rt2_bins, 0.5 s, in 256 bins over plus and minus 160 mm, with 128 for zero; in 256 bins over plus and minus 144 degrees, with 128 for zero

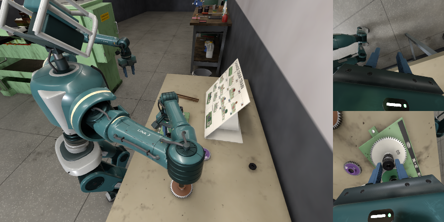R 294 -278 84, 0 0 -100, -37 93 0, 36. L 419 292 132, 0 0 -100, 100 0 0, 46. Base. Camera -33 -674 687, 47 59 -66, 77 -64 -3

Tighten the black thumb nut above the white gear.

0 128 128 128 128 128 107 255 128 128 128 128 128 128 147 128 128 128
